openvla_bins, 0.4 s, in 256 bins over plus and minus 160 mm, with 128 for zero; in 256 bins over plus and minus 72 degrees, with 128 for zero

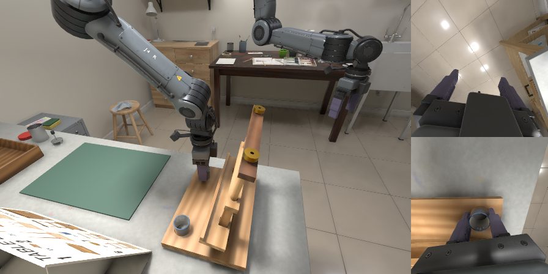R -6 117 672, 4 82 57, 12 -57 82, 41. L 500 -97 728, 4 83 56, -87 30 -39, 94. Base. Camera 513, -4 -83 -56

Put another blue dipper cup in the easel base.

128 128 128 128 128 128 191 128 128 128 128 128 128 255 128 128 128
